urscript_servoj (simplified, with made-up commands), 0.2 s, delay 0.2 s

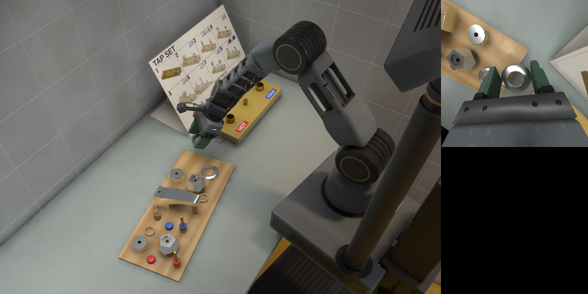R joints -6 39 108 59 28 72, 541 128 931, 24 43 -87, 88 -47 1, 56. Torso joints 573. Base. Camera -149 724 1938, 46 -47 -76, -71 -70 0
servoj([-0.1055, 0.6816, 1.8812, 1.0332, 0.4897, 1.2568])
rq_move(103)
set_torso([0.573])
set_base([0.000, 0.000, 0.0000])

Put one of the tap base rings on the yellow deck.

servoj([0.1133, 0.6109, 1.8983, 0.9474, 0.4990, 1.3923])
rq_move(128)
set_base([0.000, 0.000, -0.0001])
